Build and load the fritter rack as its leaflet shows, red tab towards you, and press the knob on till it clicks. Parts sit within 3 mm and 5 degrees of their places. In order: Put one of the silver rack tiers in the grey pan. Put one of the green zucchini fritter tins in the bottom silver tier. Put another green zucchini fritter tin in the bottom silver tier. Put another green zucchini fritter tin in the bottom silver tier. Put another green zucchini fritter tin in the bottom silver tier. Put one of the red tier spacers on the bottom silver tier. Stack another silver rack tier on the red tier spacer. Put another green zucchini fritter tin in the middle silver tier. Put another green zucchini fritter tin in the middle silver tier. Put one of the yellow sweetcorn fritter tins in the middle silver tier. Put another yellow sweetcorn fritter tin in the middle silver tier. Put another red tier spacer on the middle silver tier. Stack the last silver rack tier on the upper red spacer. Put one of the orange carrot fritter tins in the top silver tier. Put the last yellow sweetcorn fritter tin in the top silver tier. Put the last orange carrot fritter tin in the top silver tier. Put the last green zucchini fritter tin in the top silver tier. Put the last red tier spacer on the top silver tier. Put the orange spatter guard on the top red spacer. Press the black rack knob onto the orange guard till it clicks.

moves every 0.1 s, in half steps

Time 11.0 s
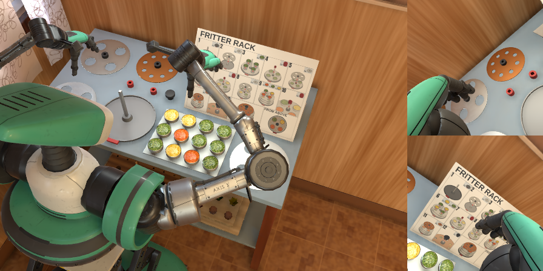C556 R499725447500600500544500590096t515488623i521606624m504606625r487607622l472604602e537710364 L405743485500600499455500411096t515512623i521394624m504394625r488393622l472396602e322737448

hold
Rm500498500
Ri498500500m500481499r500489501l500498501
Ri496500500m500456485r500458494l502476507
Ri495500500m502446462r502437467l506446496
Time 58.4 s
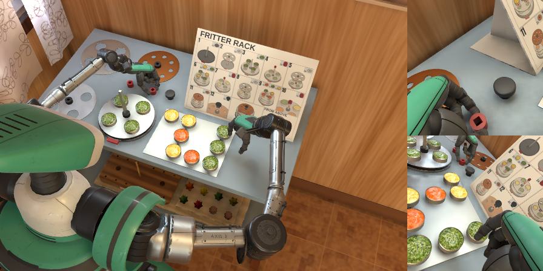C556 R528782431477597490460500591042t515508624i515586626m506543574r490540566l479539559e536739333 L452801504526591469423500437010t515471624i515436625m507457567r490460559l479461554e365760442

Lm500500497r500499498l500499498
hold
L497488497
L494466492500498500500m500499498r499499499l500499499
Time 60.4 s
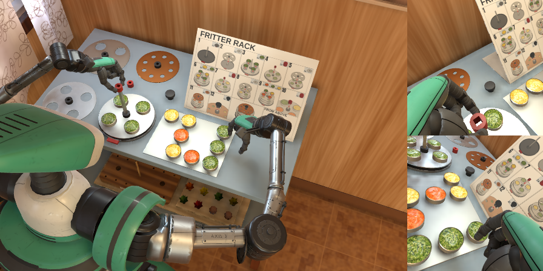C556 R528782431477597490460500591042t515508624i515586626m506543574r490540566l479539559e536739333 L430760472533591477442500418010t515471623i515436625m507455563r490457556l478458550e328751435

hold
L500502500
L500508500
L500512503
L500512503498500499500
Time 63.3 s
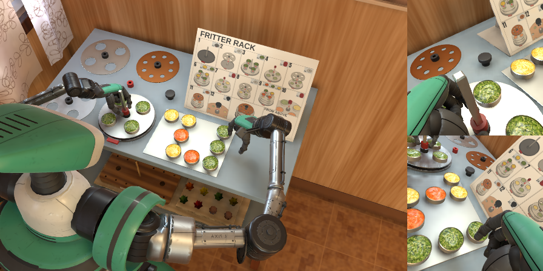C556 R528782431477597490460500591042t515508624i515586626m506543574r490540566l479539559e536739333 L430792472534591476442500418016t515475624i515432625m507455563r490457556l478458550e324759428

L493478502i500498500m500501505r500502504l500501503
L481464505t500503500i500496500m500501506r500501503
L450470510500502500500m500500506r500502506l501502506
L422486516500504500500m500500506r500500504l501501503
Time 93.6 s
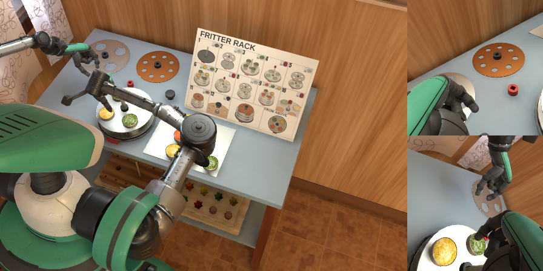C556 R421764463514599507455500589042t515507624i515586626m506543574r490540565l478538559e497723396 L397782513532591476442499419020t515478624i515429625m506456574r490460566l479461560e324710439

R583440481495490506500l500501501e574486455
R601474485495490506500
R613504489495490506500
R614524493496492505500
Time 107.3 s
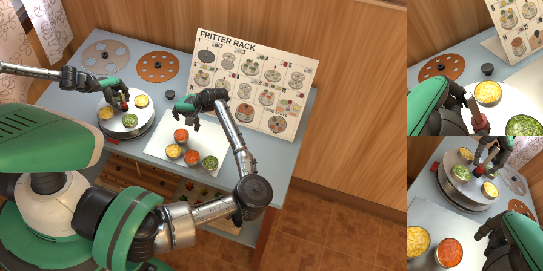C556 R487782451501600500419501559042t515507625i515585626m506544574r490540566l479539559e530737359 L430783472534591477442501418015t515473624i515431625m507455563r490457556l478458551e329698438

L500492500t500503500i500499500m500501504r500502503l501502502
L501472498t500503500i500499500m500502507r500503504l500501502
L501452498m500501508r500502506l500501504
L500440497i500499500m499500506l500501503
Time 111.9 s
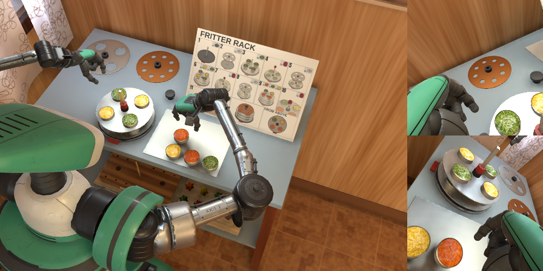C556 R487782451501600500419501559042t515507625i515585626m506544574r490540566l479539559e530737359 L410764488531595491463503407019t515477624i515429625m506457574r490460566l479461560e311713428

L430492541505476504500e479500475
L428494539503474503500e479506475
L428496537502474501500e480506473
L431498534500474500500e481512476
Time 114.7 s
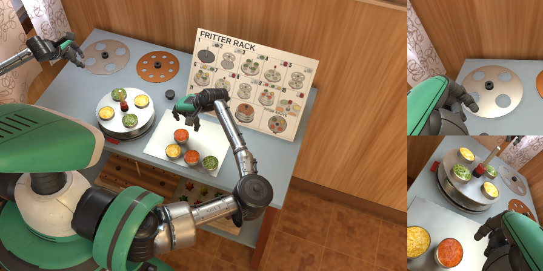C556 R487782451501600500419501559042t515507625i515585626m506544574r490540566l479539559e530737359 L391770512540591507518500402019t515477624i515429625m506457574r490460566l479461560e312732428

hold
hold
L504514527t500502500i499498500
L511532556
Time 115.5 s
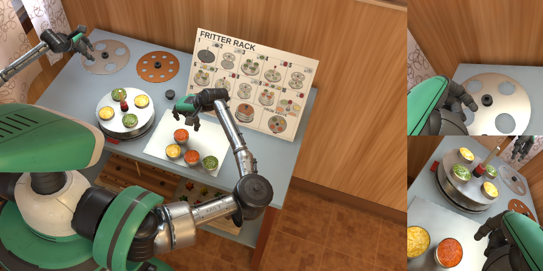C556 R487782451501600500419501559042t515507625i515585626m506544574r490540566l479539559e530737359 L396782534540591506518499402022t514479624i515427625m506457574r490460566l479461560e325741438

L520548592
L520548589e595510539
L515546570
L510536547
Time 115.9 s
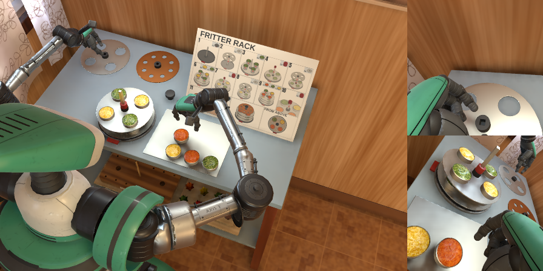C556 R487782451501600500419501559042t515507625i515585626m506544574r490540566l479539559e530737359 L399791550540591507518499402022t514479624i515427625m506457574r490460566l479461560e344744446

L503524521
L501506508
hold
hold
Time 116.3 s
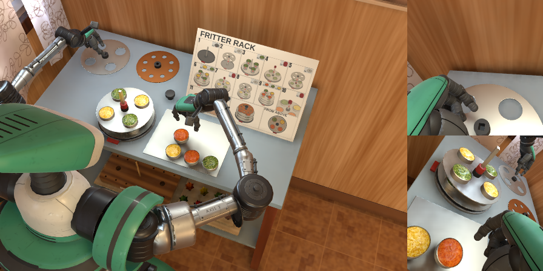C556 R487782451501600500419501559042t515507625i515585626m506544574r490540566l479539559e530737359 L399793552540591508518500402022t514479624i515427625m506457574r490460566l479461560e348745447

L499516504t500497500i500501500
L499532507t501497500i501502500
L501538506t501493499i501506499m500500498r500500498l500500498
L502532504t500497500i500503500m500499500r500500501l501500500
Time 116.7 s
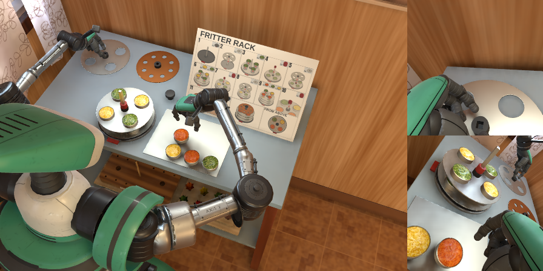C556 R487782451501600500419501559042t515507625i515585626m506544574r490540566l479539559e530737359 L399799553540591508519500402015t515474624i516431624m506457573r490460565l478461559e351746447

L499522502t500497501i500507501r500500501
L500512500t500502501i500503501m500500501r500500501l500500501
Lt500497499i500501499r500500499l500500499
Lt501492498i501504498m500500497r500500497l500500497
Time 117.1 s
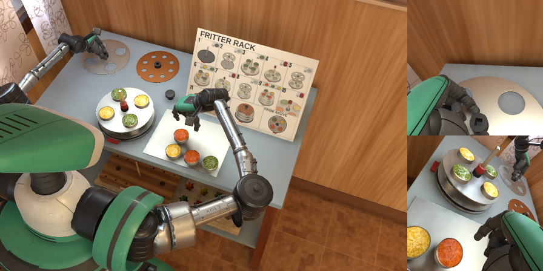C556 R487782451501600500419501559042t515507625i515585626m506544574r490540566l479539559e530737359 L399801553540591508519500402014t515474624i516433625m506457574r490460566l479461559e352747447

Lt501491498i501505498m500500497
Lt501489498i501509498m500500497r500500497l501500497
L500494497t501488497i501511497m500500497r500500497
L505476488i501512497m500500497r500500497l501499498
L512454476t501487497i501513497m500500497r500500497l500500498
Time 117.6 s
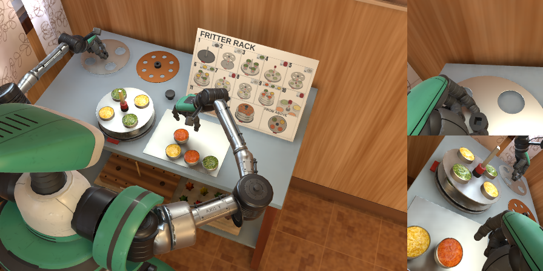C556 R487782451501600500419501559042t515507625i515585626m506544574r490540566l479539559e530737359 L400800552540591508519500402012t515472624i516434625m506456569r490460561l479461555e351747447

L527438452m500500497r500500497l500500498
L539432431500502500500m500500497l500500498
L545430420
L546430419500502500500m500499497r500499498l500499499e456482490
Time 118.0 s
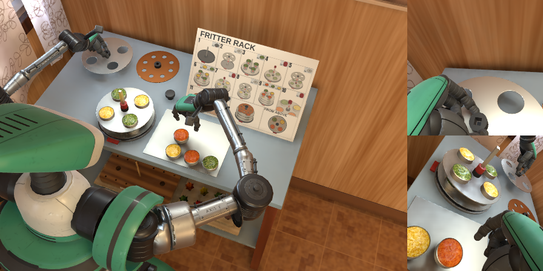C556 R487782451501600500419501559042t515507625i515585626m506544574r490540566l479539559e530737359 L406787540540591508518501402011t515472624i515434625m506456565r490460558l479460553e340745444

L548428420e468478494
L549426421
L551426423r499499499l500499499
L549426421
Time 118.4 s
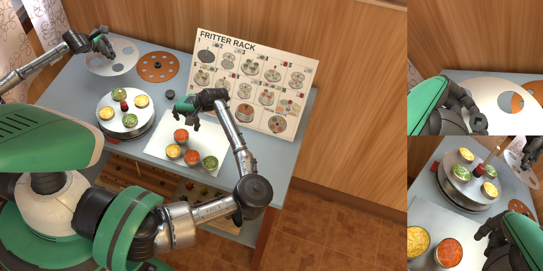C556 R487782451501600500419501559042t515507625i515585626m506544574r490540566l479539559e530737359 L416773524540591508518501402012t515472624i515434625m506455563r490459557l478459552e335742443

L548426420
L548430417500502500500r500498499
L541442409
L535454402e500486503
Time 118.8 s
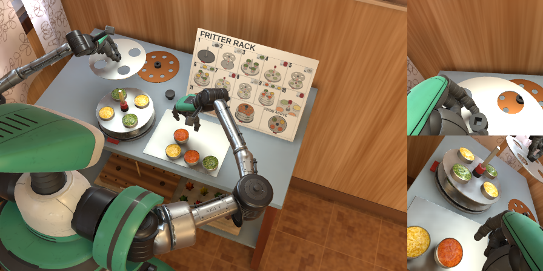C556 R487782451501600500419501559042t515507625i515585626m506544574r490540566l479539559e530737359 L426760507540591508517501402012t515472624i515434625m506455563r490457556l478459551e335740444

L525470394
L518484388
L512498385497504500500
L508504393
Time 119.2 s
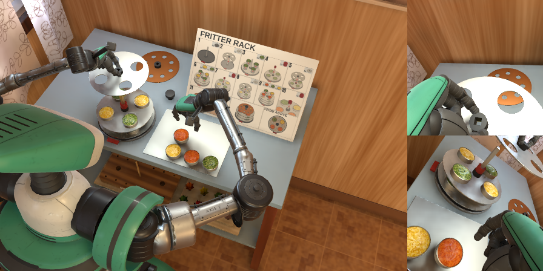C556 R487782451501600500419501559042t515507625i515585626m506544574r490540566l479539559e530737359 L429757484540591508517501401012t515472624i515434625m506455563r490457556l478459551e333739443

L505512419
L502518447
L500514474
L500506490500500500500
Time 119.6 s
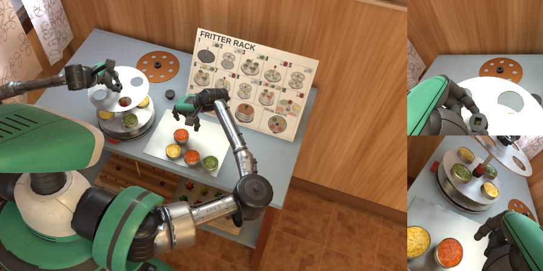C556 R487782451501600500419501559042t515507625i515585626m506544574r490540566l479539559e530737359 L430760472540591507516500401012t515472624i515434625m506455563r490457556l478459551e333741442

hold
hold
hold
L503502500499502502500
L503508500
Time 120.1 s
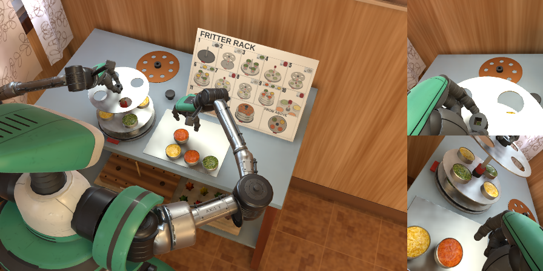C556 R487782451501600500419501559042t515507625i515585626m506544574r490540566l479539559e530737359 L430760472540591507516500401012t515472624i515434625m506455563r490457556l478459551e333741442

L503510500500504500500e498496499
L503510500t500487496e494496498
L501508498
L500510497
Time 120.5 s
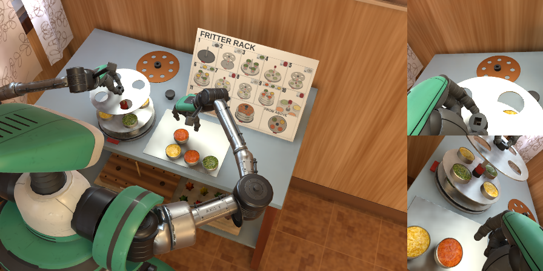C556 R487782451501600500419501559042t515507625i515585626m506544574r490540566l479539559e530737359 L431762472540591506514501401012t514472624i515434625m506455563r490457556l478459551e332741442

L498508499
L500502500
hold
hold
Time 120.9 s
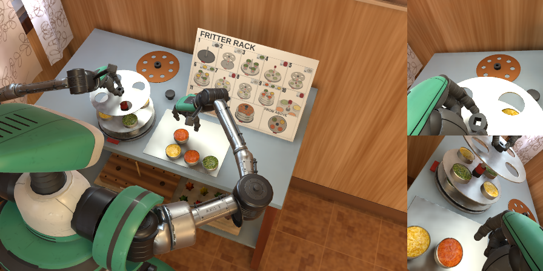C556 R487782451501600500419501559042t515507625i515585626m506544574r490540566l479539559e530737359 L431764472540591506514500401012t514471624i515434625m506455563r490457556l478459551e332741442

hold
hold
L501524498502498501500
L500550500502496501500
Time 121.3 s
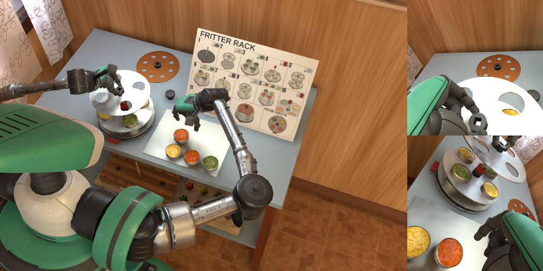C556 R487782451501600500419501559042t515507625i515585626m506544574r490540566l479539559e530737359 L431765472540592507514501401012t514471624i515434625m506455563r490457556l478459551e332742442

L500564500500494500500t502488497
L500556500500494500500
L500540500500496500500
L500526500t502491498i502510497
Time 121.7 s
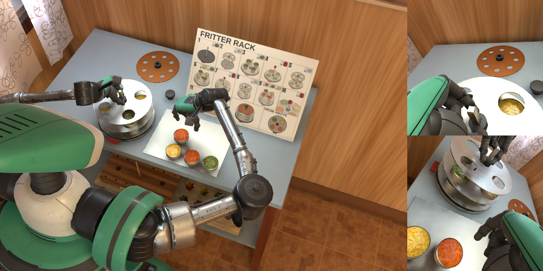C556 R487782451501600500419501559042t515507625i515585626m506544574r490540566l479539559e530737359 L431777472539592508518501402012t514472624i515434625m506455563r490457556l478459551e332746440

L500512500t501497499i501503499
Lt500501500i500499500
Lt500501500i500499500
Lt500501500i500498500
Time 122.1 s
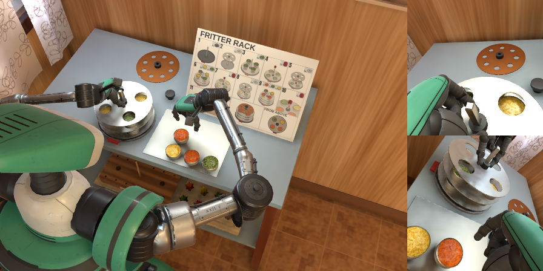C556 R487782451501600500419501559042t515507625i515585626m506544574r490540566l479539559e530737359 L431778472539592508518501402015t513474624i515432625m506455563r490457556l478459551e332747440

Lt500502500i500498500
Lt501505500i500496500m500500502r500501501l500501501
Lm500501506r500501502l500501504
Lm500500506r500502506l500501503
R493506499 L500492500m500500506r500501504l501501506
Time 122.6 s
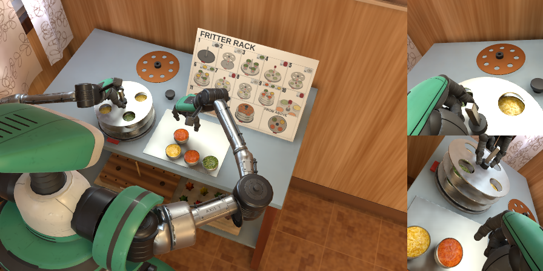C556 R487782451501600500419501559042t515507625i515585626m506544574r490540566l479539559e530737359 L431778472539592508518501402021t514478624i515428625m506456568r490459559l478460554e332747440

R477522497 L500470500500504500500m500500505l501501504
R468536494 L502442504500510500500m500501504r500502503l501501504e498474509
R474540494 L503418513502516501500m500500502r500502503l500500502e498464512
R485534496 L501410527500522503500m500500501r500501503e494460511
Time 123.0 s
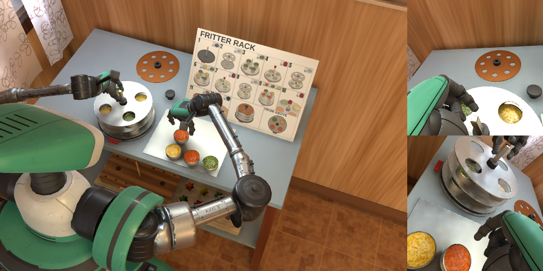C556 R482788450501600500419501559042t515507625i515585626m506544574r490540566l479539559e529739359 L431768473539592506512501401021t514479624i515428625m506457573r490461563l479461559e331742441

R494518498 L487414547500530503500m500500501
R498506499 L469432565500536503500r500499501
L447462583500536503500r500499501
L434488593499534502500
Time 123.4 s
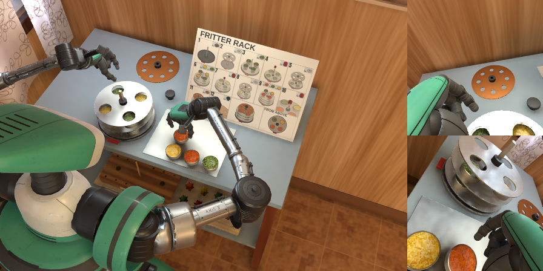C556 R482791450501600500419501559042t515507625i515585626m506544574r490540566l479539559e529741359 L426755485537593497489501401021t514479624i515428625m506457574r490460565l478461559e326735440

L427504595499534502500
L426506592500534503500
L423506590500534503500
L415504580500536503500
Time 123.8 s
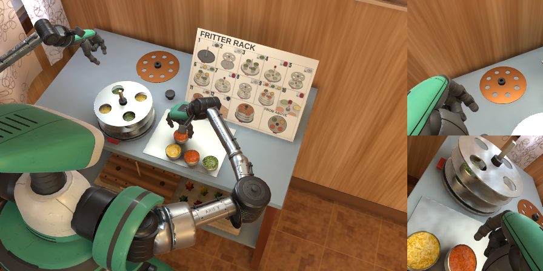C556 R482791450501600500419501559042t515507625i515585626m506544574r490540566l479539559e529741359 L411755504534593488466500406021t514479624i515428625m506457574r490460566l478461559e321734437

L405502564502536501500
L401498548503532503500
L411496533503528503500
L434498520500522503500
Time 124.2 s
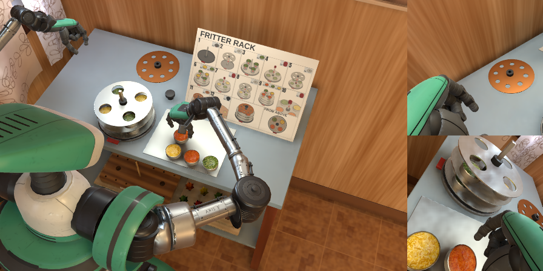C556 R481791450501600500419501559042t515507625i515585626m506544574r490540566l479539559e529740359 L391755515529594482445501416021t514479624i515428625m506457574r490460566l478461560e320734436

L467500509
hold
hold
R500514500
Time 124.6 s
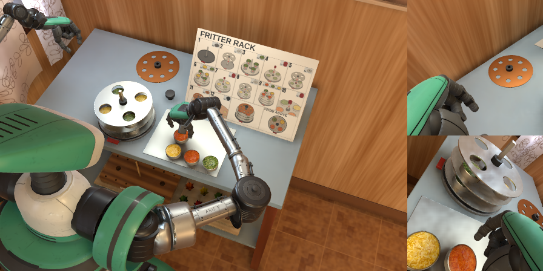C556 R482791450501600500419501559042t515507625i515585626m506544574r490540566l479539559e529741359 L387755516528594480441500419021t514479624i515428625m506457574r490460566l478461560e320733436

R499528502t500501500
R499536502t500506500i500495500m500500499r500500499
R500532500t500504500i500497500m500500501r499500500
R501522498t500508500i500492500m500500501
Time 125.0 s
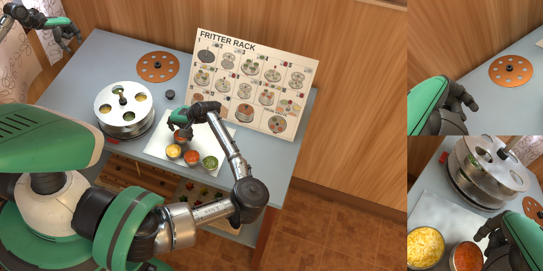C556 R482797450501600500419501559037t515511625i515582626m506544574r490540566l479539559e528743360 L387755516528594480441500419021t514479624i515428625m506457574r490460566l478461560e320733436

R501510498t500503500i500496500
R500504500t500503500i500495500 L498498499
Rm500500499
Rt501508499i501490499m500500497r500501497l500501498
